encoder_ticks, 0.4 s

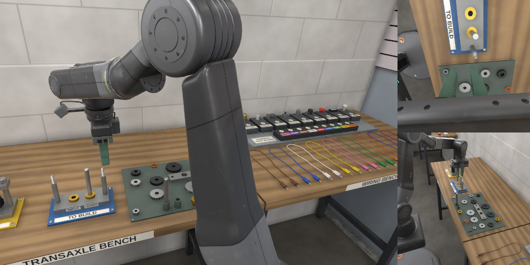R joints -31 29 76 0 75 -58, 523 198 161, 0 0 -100, 100 -3 0, 22. Torso joints 429. Base. Camera -138 215 564, 82 -36 -45, -38 -92 6
1700,2373,2915,2048,2902,1392,22,429,0,0,2048

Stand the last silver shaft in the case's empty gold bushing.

1778,2278,3048,2047,2868,1314,25,429,0,0,2048
